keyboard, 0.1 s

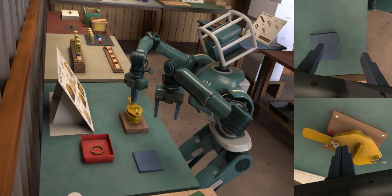R 18 664 1250, 1 100 0, 77 0 -63, 0. L 151 603 1028, 1 100 0, 100 -1 -5, 70. Base. Camera 787, 6 46 89, 99 -12 0

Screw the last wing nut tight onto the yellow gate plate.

R> a2 r1 w5 z26
